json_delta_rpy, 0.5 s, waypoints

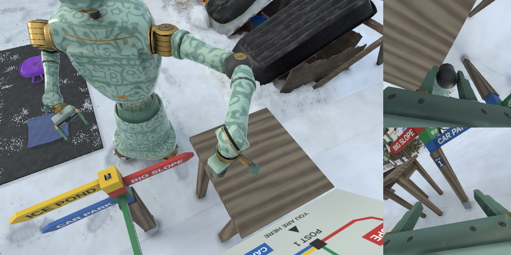R 310 -215 695, 66 68 -31, 62 -73 -28, 110. L 568 466 902, 0 0 -100, 67 -74 0, 40. Base. Camera 849 369 1565, -56 -2 -83, -5 100 1

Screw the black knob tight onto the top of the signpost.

{"right": {"position": {"x": 0.1, "y": 0.0, "z": 0.0}}, "left": {"position": {"x": 22.5, "y": -111.5, "z": 67.4}, "rotation": {"roll": 0.0, "pitch": 0.4, "yaw": 33.3}, "grip": 0.27}, "base": {"forward": 0.0, "left": 0.1, "turn_left": 0.0}}
